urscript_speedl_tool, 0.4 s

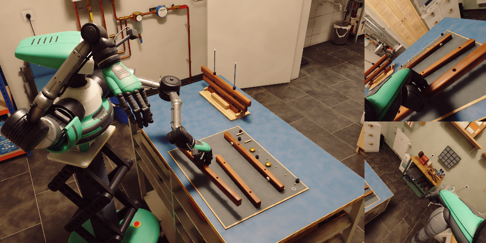R -151 502 752, 0 100 0, 70 0 -72, 96, tips 15 -12 123, 21 106 124, 4 106 125, -13 107 122, -28 104 102. L 44 996 1062, 1 100 -1, -87 1 -49, 17, tips 16 -30 124, 20 -63 126, 4 -62 125, -13 -62 121, -28 -59 109. Base. Camera 1096, -3 58 81, 100 5 0

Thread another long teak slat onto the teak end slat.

speedl(in_tool([0.000, 0.000, 0.000, 0.00, 0.00, 0.00]), a=5) # right
rq_move(0) # right
set_thumb([0.000, 0.000, 0.000]) # right
set_index([0.000, 0.000, 0.000]) # right
set_middle([0.000, 0.000, 0.000]) # right
set_ring([0.000, 0.000, 0.000]) # right
set_little([0.000, 0.000, 0.000]) # right
speedl(in_tool([-0.140, -0.136, -0.115, 0.00, -0.01, 0.00]), a=5) # left
rq_move(249) # left
set_thumb([0.000, 0.000, 0.000]) # left
set_index([0.000, 0.000, 0.000]) # left
set_middle([0.000, 0.000, 0.000]) # left
set_ring([0.000, 0.000, 0.000]) # left
set_little([0.000, 0.000, 0.000]) # left
set_base([0.000, 0.000, 0.000])
